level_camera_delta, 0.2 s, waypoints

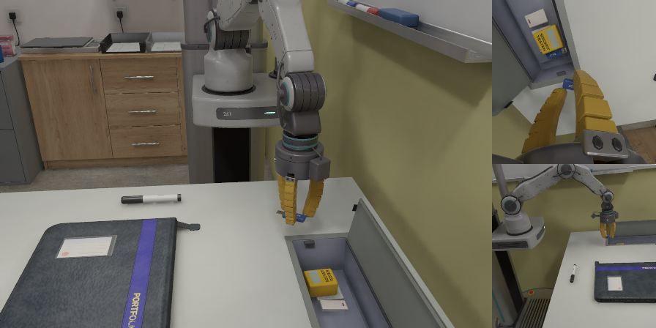R 97 464 753, 0 100 1, -100 0 -9, 27. Camera 1275, 0 43 90, 100 0 0

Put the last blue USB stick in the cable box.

R524506464499500500496
